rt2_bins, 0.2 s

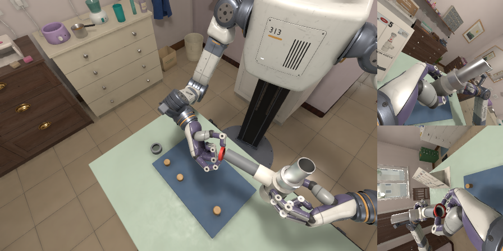R 501 2 1072, -16 97 16, 75 22 -62, 22, tips 17 21 106, 17 72 108, 6 45 64, -10 42 58, -22 41 52. L 502 155 1078, -17 -97 -18, -98 14 12, 44, tips 9 -16 124, 25 -74 125, 6 -76 126, -10 -42 56, -22 -41 51. Base. Camera 720 55 1529, -44 -35 -83, -57 82 -4

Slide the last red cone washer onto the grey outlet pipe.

0 127 131 129 128 128 128 237 128 128 128 128 128 128 128 128 128 128 128 128 128 128 128 128 128 128 128 128 128 178 128 128 128 128 128 128 128 128 128 128 128 128 128 128 128 128 128 128
